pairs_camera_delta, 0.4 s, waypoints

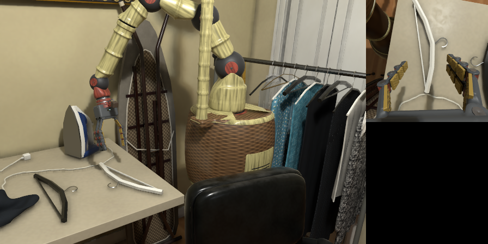R -300 99 1434, 22 97 0, -68 15 -72, 95. Camera 699, 4 -95 -32

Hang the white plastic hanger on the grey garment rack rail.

position x=+3 y=+12 z=+5 rotation rx=+1.1 ry=+3.8 rz=-1.8
